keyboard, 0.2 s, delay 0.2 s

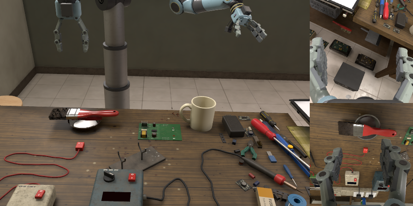R -247 322 874, 2 99 -13, 99 0 13, 62. L 411 366 1186, 22 50 -84, -92 -19 -35, 104. Camera 567, 2 50 86, 100 -3 0

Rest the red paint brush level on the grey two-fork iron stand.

R> d4 f8 s7 k2 e12 l2
